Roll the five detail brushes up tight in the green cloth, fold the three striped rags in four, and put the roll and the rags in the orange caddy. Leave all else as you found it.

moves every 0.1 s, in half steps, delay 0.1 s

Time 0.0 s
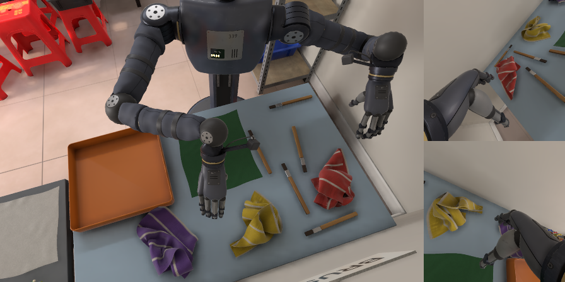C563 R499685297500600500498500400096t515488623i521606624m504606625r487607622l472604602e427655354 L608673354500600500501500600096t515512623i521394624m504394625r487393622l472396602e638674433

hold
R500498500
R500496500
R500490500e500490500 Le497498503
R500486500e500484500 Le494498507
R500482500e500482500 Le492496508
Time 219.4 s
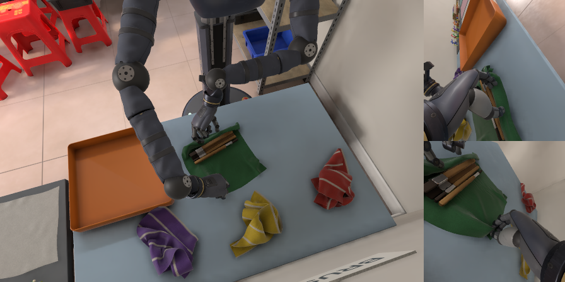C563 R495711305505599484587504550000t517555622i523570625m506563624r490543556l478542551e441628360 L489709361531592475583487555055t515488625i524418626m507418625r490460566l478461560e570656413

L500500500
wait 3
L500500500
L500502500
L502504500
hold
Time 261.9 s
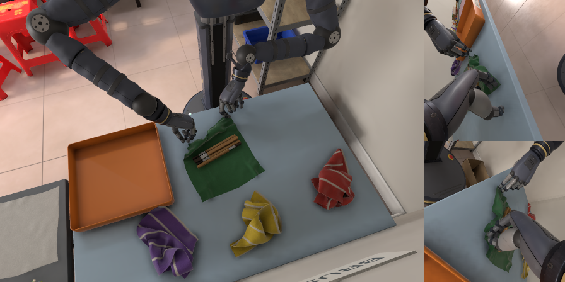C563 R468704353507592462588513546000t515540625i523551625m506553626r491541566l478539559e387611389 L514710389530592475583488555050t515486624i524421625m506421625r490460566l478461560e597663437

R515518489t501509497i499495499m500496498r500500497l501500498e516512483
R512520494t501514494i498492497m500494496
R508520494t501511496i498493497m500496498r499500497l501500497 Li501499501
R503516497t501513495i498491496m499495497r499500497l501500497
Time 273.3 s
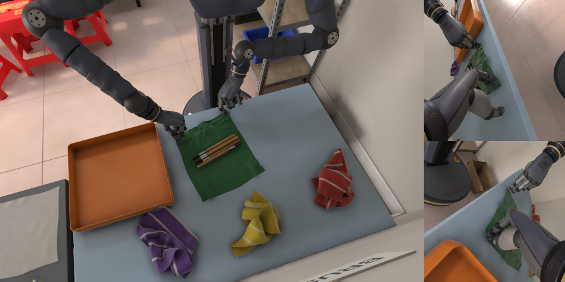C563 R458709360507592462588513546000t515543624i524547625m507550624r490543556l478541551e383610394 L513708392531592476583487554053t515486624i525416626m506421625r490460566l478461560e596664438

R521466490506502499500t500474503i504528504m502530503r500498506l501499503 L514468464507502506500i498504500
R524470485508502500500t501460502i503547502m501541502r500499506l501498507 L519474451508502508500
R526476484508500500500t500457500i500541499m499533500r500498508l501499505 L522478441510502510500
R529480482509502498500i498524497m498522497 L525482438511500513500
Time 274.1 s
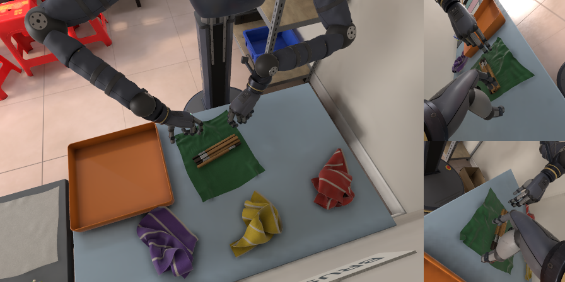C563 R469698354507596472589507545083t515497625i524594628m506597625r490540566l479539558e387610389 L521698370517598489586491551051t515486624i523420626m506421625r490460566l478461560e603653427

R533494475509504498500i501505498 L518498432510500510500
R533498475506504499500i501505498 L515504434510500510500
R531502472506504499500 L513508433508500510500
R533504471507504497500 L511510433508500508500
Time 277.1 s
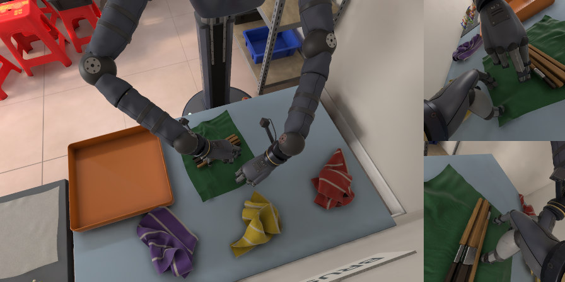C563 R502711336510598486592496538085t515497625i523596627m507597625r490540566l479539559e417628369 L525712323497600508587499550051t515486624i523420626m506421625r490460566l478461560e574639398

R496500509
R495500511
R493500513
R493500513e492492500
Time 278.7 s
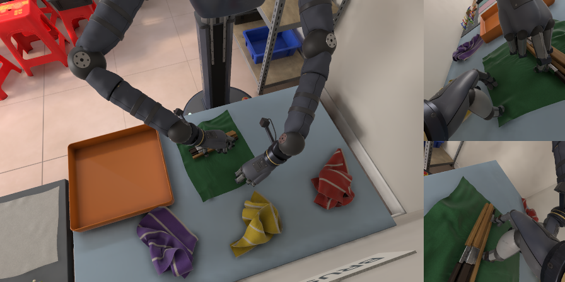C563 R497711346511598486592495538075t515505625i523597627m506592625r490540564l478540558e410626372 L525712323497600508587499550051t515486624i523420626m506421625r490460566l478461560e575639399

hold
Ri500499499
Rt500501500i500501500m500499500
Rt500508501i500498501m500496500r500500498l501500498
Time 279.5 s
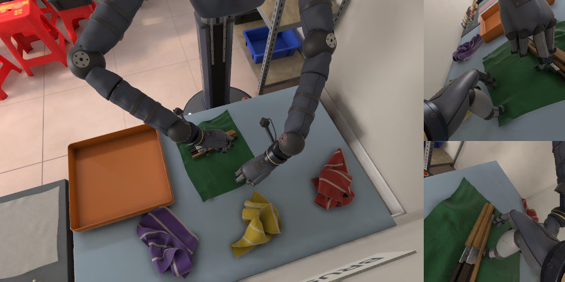C563 R497711346511598486592495538067t516510626i523594627m506590625r490540564l479540557e409626372 L525712323497600508587499550051t515486624i523420626m506421625r490460566l478461560e575639399

R500486498t500493499m500504500l500500498 L501492502
R497476495t500489499i500503499m500506500r499501503l500500502 L504482507500498500500m500498500
R491468494501498502500t500497499i500500499m500495500r500500505l500499504 L509472514m500501499e545494508
R483462494501496502500t500507499i500492499m500488500 L517468524e560492514
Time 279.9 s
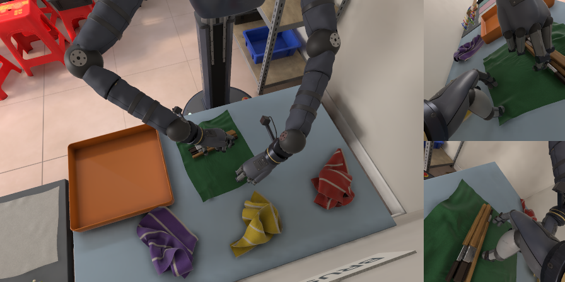C563 R497707346511598486592495538079t515501625i524596626m507595625r490540563l479539557e408625372 L525709324497600508586499551053t515487624i523420626m506418626r490460566l478461560e578639399

R479462495501494502500t500509500i500490500m500488500r500500502l500500502 L521466536500500502500e569494520
R470468497501494504500t500509500i500489500m500495500 L518470547
R463474502501494504500t500503500i500496500m500496500 L512474556498500500500
R461484507503494505500i500496500 L504482563
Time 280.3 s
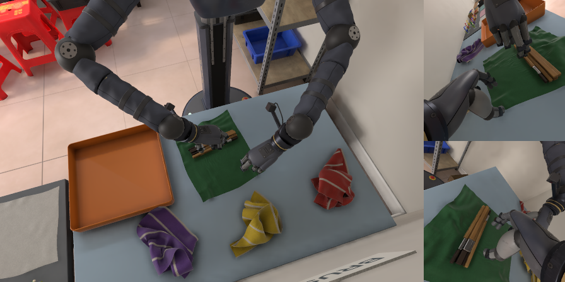C563 R491700345509599488591497542059t515510625i523584626m507583625r490540566l479539560e405620373 L529702332496600507586500551052t515487624i523420626m506419625r490460566l478461560e592638404

R462490512503494505500t500502500i500497500 L495486567496500499500
R466496515501496502500t500501500i500498500 L486490569495500497500
R469500518502496500500t500507499i500496499m500496499r500500498l500500498e481486512 L479494571495500497500
R469502519501496502500t500501500i500499500m500499500r500500499l500500499 L476494570495500497500
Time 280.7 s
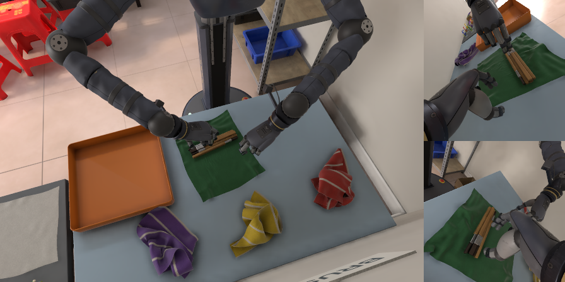C563 R483698348507599489589499545054t515512625i523581626m506580625r490540566l479539560e400617376 L528699347498600503586500551052t515487624i523420626m506419625r490460566l478461560e604638411

R469502519501496502500t500507499i500496499m500497499r500500499 L474496570495500497500
R468504521t499498500i500501500m500502500r500500501l500500501 L474496568495500497500
R468504521502496500500 L474498568495500497500
R470506522 L469500565495500497500
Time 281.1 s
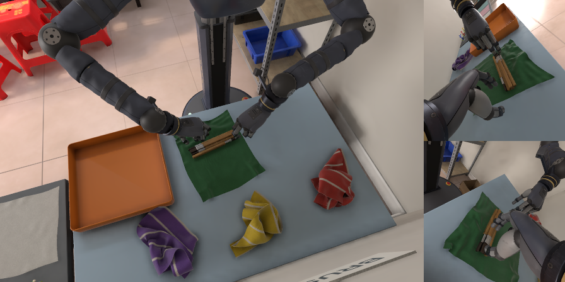C563 R476698352506599490588499548048t515516624i523579625m506579625r490540565l478539559e395615379 L522698362501600499586500551052t515487624i523420626m506419625r490460566l478461560e609641417

R472508522501498502500 L462504559495502497500
R473510527 L457510554495502495500e482524508
R475514527500498500500 L452516548e472528506
R475518527 L447520543497500497500e466534506
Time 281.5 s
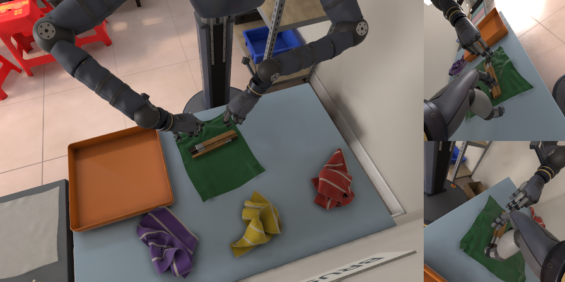C563 R470700357505599491587500549052t515513624i523580625m506580625r490540566l478539560e391614383 L514700374504600495586500551052t515487624i523420626m506419625r490460566l478461560e607646421

R480522526 L448526539497500497500e461536507
R482526523 L454530530496500499500e463532508
R485530519 L464530522
R491528512 L474528516498500500500
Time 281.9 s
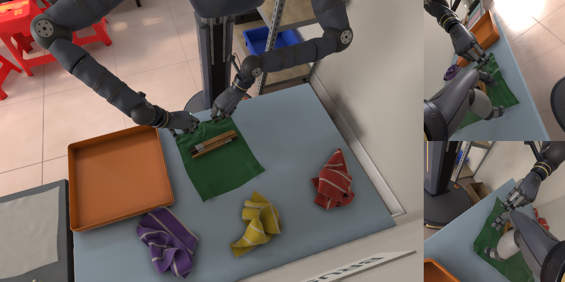C563 R466705363506599491587499550052t515513624i523580625m506580625r490540566l478539560e389613387 L504706382505600492586500551052t515487624i523420626m506419625r490460566l478461560e599653423

R494524507 L483524510
R499516504 L491518504
R500508502 L498510501
hold
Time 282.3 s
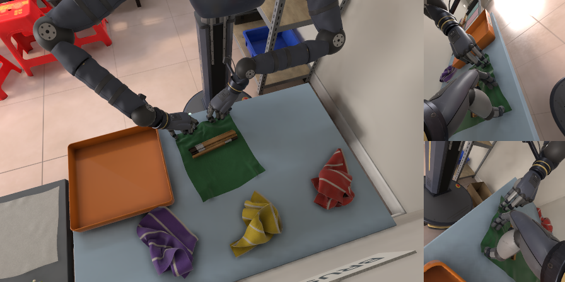C563 R465710364506599491587499550052t515513624i523580625m506580625r490540566l478539560e389615387 L500710384505600492586500551052t515487624i523420626m506419625r490460566l478461560e595657424

R500500500
L500500500
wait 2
R504504501 L499504498
R506510499 L497510495
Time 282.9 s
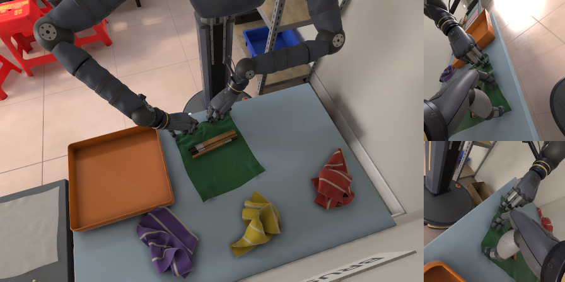C563 R465710364506599491587499550052t515513624i523580625m506580625r490540566l478539560e389616387 L500711383505600492586500551052t515487624i523420626m506419625r490460566l478461560e595657424

R504510499 L499510498
R502506500 L500506500
R502504500 Li500499500
R500506500 Li501498500
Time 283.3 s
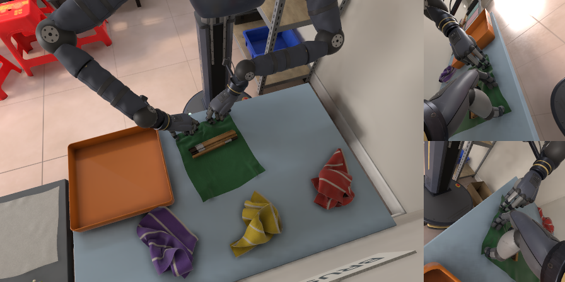C563 R466712364506599491587500549052t514513624i523580625m506580625r490540566l478539560e390617387 L500712383505600491586500551052t515487624i523421626m506419625r490460566l478461560e594657424

R500506500t501500500 L502506500
Rt501505500i500496500m500496500 Lt500496500i501504500m500504500
Ri500495500 L500506500t500495500i500505500m500505500
R500506500m500496500 Lm500505500
Rt500505500i500495500m500496500 Lt500496500i500505500m500505500
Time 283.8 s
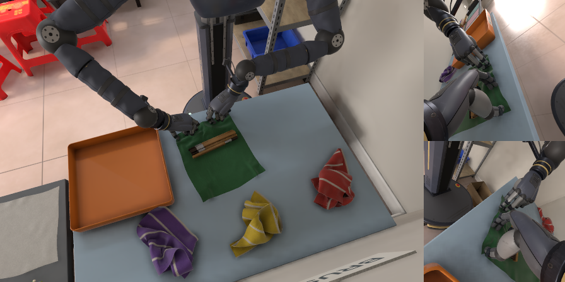C563 R466712364506599491587499549048t515515624i524579625m506577625r490540566l478539560e390617386 L500712383504600491586501551047t515484624i524422625m506422625r490460566l478461560e594657425

Rm500496500 L502508500t500496500i500505500m500505500
Rt500504500i500496500m500496500 Li500505500m500505500
Rt501504500i500496500m500496500 Lt500496500i500505500m500505500
Rt501504500i500496500m500496500 Lt500496500i500505500m500505500
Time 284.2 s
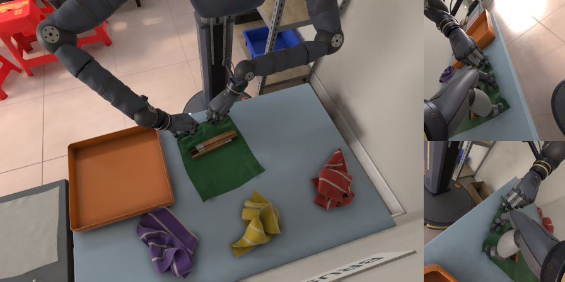C563 R466712364506599491587499549041t514518624i524576625m506573625r490540566l478539560e390617386 L499712383504600491586501551038t515480624i524425626m506428625r490460566l478461560e594657424

Rt501504500i500496500m500496500 Li500506500m500505500
Rt501504500i500496500m500496500 Lt500496500i500506500m500505500
Rt500504500i500496500m500496500 Lt500496500i500506500m500505500
Rt500504500i500495500m500496500 Lt500496500i500506500m500505500
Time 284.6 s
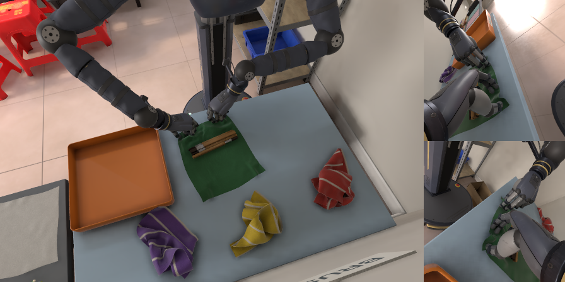C563 R466712364506599491587499549035t515521624i524574625m506568625r490540566l478539560e390617386 L499712383504600491586501551030t515476624i524428626m506434625r490460566l478461560e594657424

Rt500504500i500501500m500496500 Lt500496500i500507499m500505500
Rt500504500m500496500 Lt500496500i500508499m500505500
Rt501504500m500496500 Lt500496500i500508499m500505500
R498506500t501505500m500496500 Lt500496500m500505500
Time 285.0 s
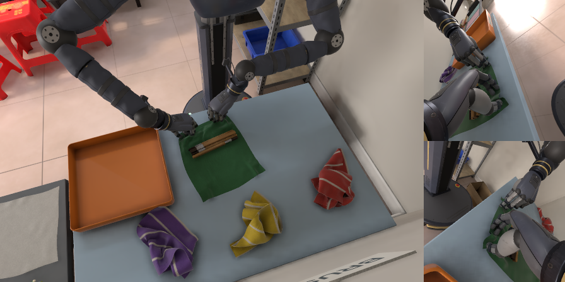C563 R466712364506599491587499549029t514525624i524575625m506563625r490540566l478539560e390617386 L499712383504600491586501551021t515471624i524431626m506440625r490460566l478461560e594657424

R500506500t501505500m500496500 Lt500496500i499502499m500505500
Rt501505500m500496500 Lt500496500m500505500
Rt500504500m500496500 Lt499496500m500505500
Rt500504500m500495500 Lt499496500i500501500m500505500
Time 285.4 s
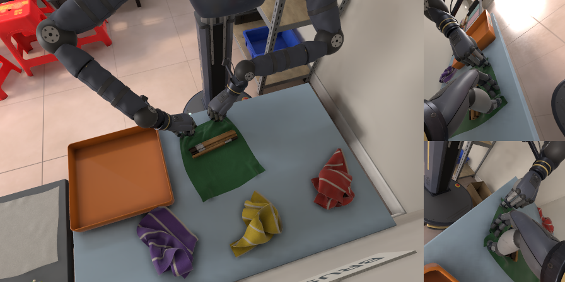C563 R466712364506599491587499549022t515530624i524575625m506558625r490540566l478539560e390617386 L499712383504600491586501551013t516467624i524432626m506446625r490460566l478461560e594657424

Rt500504500m500495500 L506510501t500495500i500501500m500505500
Rt501504500m500495500 Lt500495500m500504500
Rt501504500m500495500 L504512501t500495500
Rt501504500m500495500 L504512499t500494500i500501500
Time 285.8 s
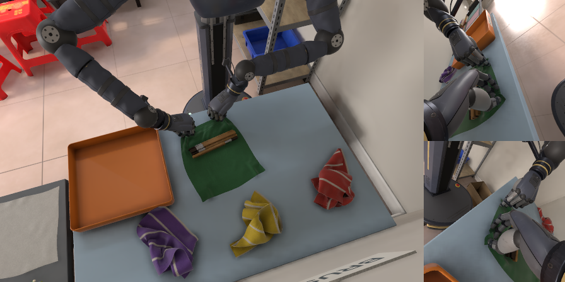C563 R466712364506599491587499549015t514534624i524575625m506553625r490540566l478539560e390617386 L499712383504600491586501551007t515463625i524431626m506451626r490460566l478461560e594657425

Rt501504500m500495500 Lt500492500
Rt500504500 L504512499t500491499
Rt500505500 Lm500504498
R498508500t501504499i500498500m499496498 L502510499t500488496i500506499m499507496l501500499
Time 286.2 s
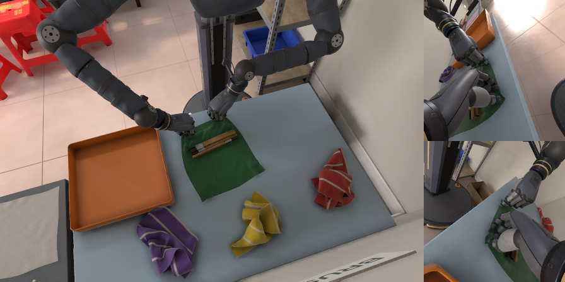C563 R466712364506599491587499549011t515536625i524575625m507549626r490540566l478539560e390617386 L499712383505600491586500551005t515461626i524431626m507449627r490460566l478461560e594657424

Rt501510496i500494499m499493496r500500498l501500498 Lt501483494i499508498m499510495r500500497l501500497
Rt502516494i499491499m499491495r500500497 Lt501479493i499509498m498512494
R498506500t502517494m499490495l501501497 Lr500500497
Rr500500497 Lr500500497l501500498
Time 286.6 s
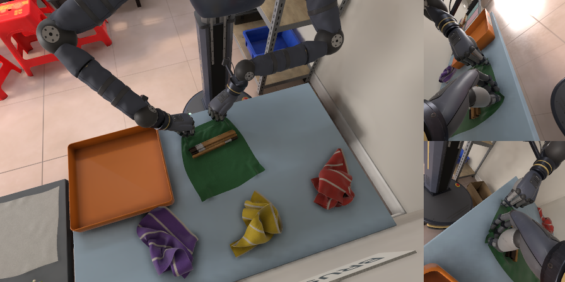C563 R466712364506599491587500549008t515538624i524572625m507549626r490540564l479539558e390617386 L499712383505600491586500551000t515459626i523439624m506449627r490460564l479461557e594657424

R500506502r500500497l501500498 Ll501500498
Rl500500498 Lm502510495r500500497l500500498
Rr500500497l500500498 L502510500r500500497l500500498
R500508502l500500498 L502512500l500500498
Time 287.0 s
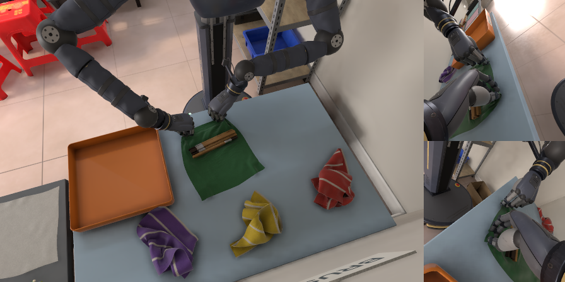C563 R466712364506599491587500549004t517539624i523567625m509550627r490540561l479540556e390617386 L499712383505599491586500551000t518453625i523439624m504451627r490460561l479460555e594657424

Rr500501497l500501498 L500512502i499504499r500499497l500499498
R500506502l500501498 L500512502l500499498
R501506502r500501498l500501498
Rl500501498 L500510502r500499499l500499499
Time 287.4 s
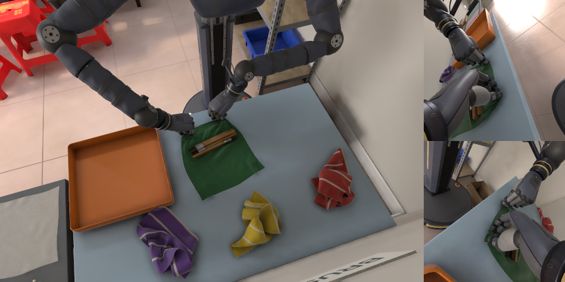C563 R466712364506599491587500549004t517539624i523567624m509549627r490541558l479541553e390617386 L499712382505599491586501551000t520453625i523439624m507451627r490459558l478460553e593657424

Rr499501499 Ll500499499
R500506502 Lt496486494r500499499
Rr499501499 L500508502r500499499
R501506502r500501499
L498508500r499498499
Rr500501499
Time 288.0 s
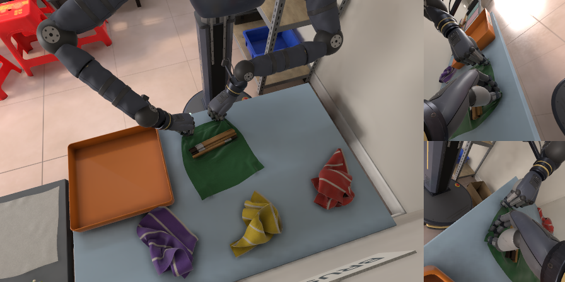C563 R467712365506599491587500549004t517539624i523567624m508549627r490542556l478542551e390617386 L499712382505599491586500551000t520453625i523439624m507451627r490458556l478458551e593657424

R500504502 L500510500
L500510500
R500506502 L500508500
R501506502 L498508500
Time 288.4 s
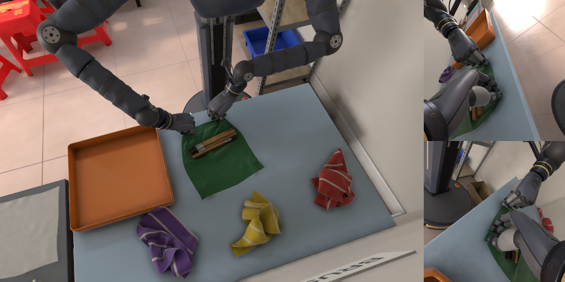C563 R467712365506599491587500549003t517540624i523567624m508549627r490543556l478542551e390617386 L498712382505599491586500551000t520453625i523439624m507451627r490457556l478458551e593657424

hold
R500508500
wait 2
R500506502
L502506500
R498506500
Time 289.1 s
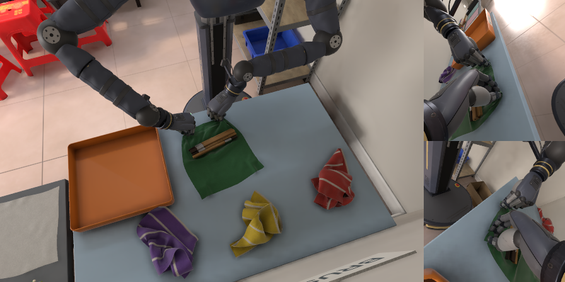C563 R467712365506599491587500549003t517540624i523567624m508549627r490543556l478542551e391617386 L498712382505599491586500551000t521453625i523439624m507451627r490457556l478458551e593657424

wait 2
R498502500502500500500 L502504500
R499500498 L502500499502500500500
R499494496503500503500 L505496497504500501500
R501490494505500503500t499512496m497491495 L505490497504500501500
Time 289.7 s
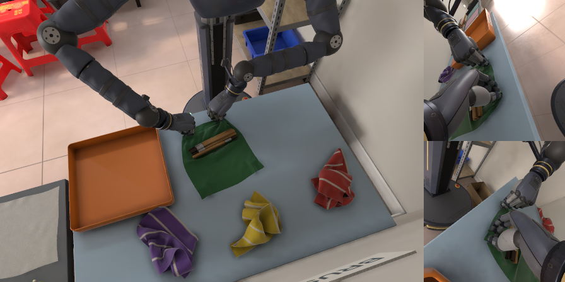C563 R467712365505600492587499549002t518541624i523567624m508549627r490543556l478542551e391617386 L498712382505600492586500551000t521453624i523439624m507451627r490457556l478458551e593657424

R502484492507500504500t498508497i500502500m497493496 L507484496505500503500
R502482492507500506500t498505498i501503500r500500501 L507480496507500504500
R502482492507500506500m499494497l500500501 L507480496507500504500
R501482494505500503500r500500502 L507484496505500503500
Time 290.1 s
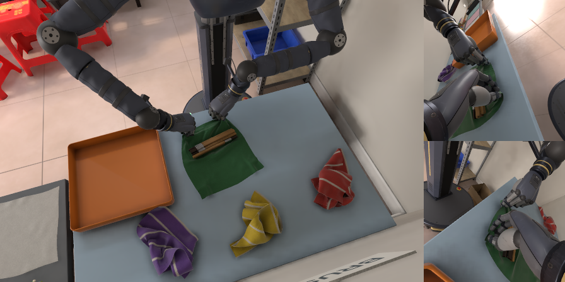C563 R467708363502600497587500549002t518542624i523569624m506549626r490543556l478542551e391617385 L500708381503600497586499551000t521453624i523439624m507452627r490457556l478458551e595655422

R501486494505500503500l501499501 L505488497505500503500
R501490496 L504490499
R501494496502500500500 L504494499502500500500
L502498499
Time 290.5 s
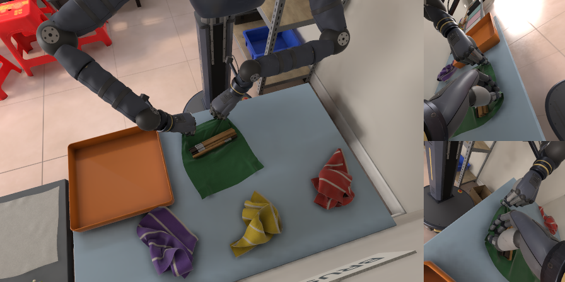C563 R468705362500600500587500550002t518542624i524570624m507549627r490543558l479541552e392616383 L501705381501600500586499551000t521453624i523439624m507451627r490457556l478458551e596653421

hold
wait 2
R500498498501500502500 L502498500502500500500
R501496496503500503500 L504496499503500503500
R500492492505502503500 L507492496505500503500
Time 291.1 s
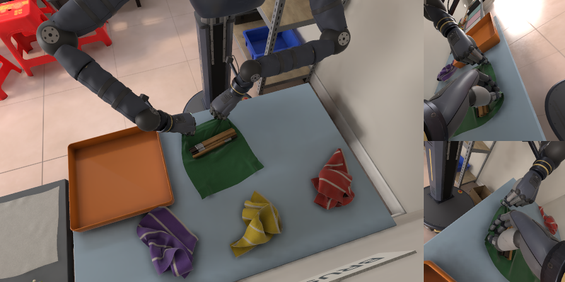C563 R467705362500600501587500549002t518542624i524570624m507549627r490543558l479541552e392616383 L501705380501600501586499551000t521453624i523439624m507451627r490457556l478458551e596653420

R500490490507502506500 L510490492507500506500
R502486484511500507500t497505499 L514488491511500507500
R503486480513500507500t497504499 L519486490515500507500
R503486478512500509500t497505498i499499500m499493496 L520484486515500507500
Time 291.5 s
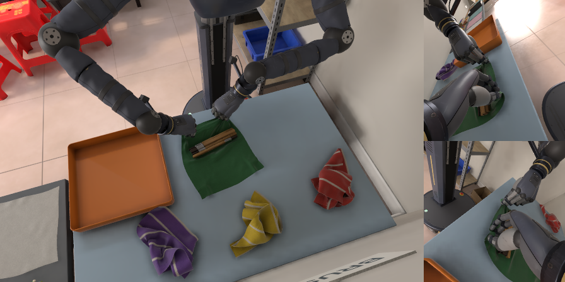C563 R468703360496600507587500549002t519543623i524570624m507550627r490543558l479541552e395616381 L502703379497600506586500551000t521453624i523439624m507451627r490457556l478458551e599651420

R503486476514500509500t497506498i499498500m499492496r500500499 L520486484514500509500
R504486474514500509500t497507497i499497500m498491495l500501499 L522488483514500509500
R504488472514500509500t497508497m498490495r500500498 L525490481517498508500
R505492470514500511500t497508497i500497500m498489494 L523492481517498508500
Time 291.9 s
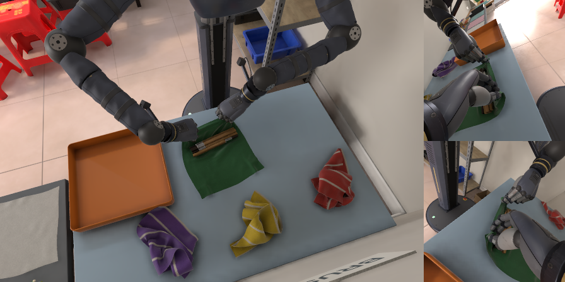C563 R469700356490598517587500549000t519546623i523569625m507551627r490543557l479541552e400617376 L506700376490598516586501550000t521453624i523439624m508451627r490457556l478458551e602647418

R508494473514500509500i500498500 L523496481515500507500e508484492
R511496472514500509500 L521498478515500507500
R511498472514500509500t497500499 L519498478517500508500
R510500474516500510500t498499501m501499500 L518500477516500510500
